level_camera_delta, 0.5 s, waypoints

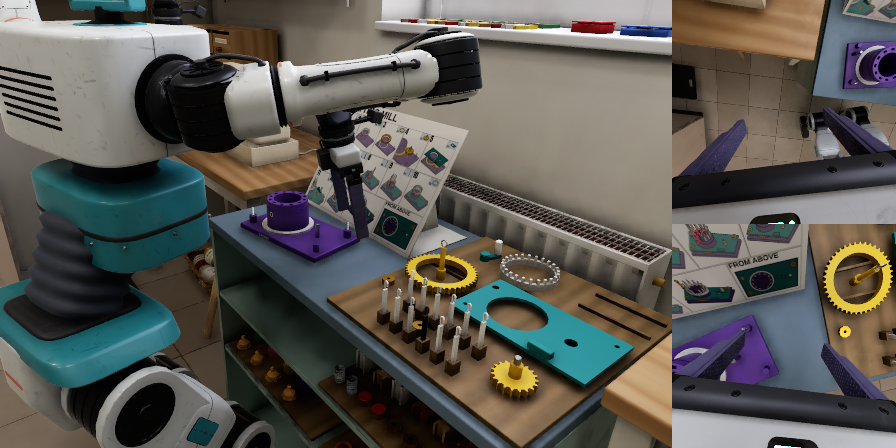R 39 416 955, 18 98 7, 25 2 -97, 128. L -388 229 1255, 0 100 0, 79 0 -61, 128. Base. Camera 1236, 1 41 91, 100 -1 0

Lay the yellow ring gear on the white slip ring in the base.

R612525412498546513500 L500500500500500500500 B500500500
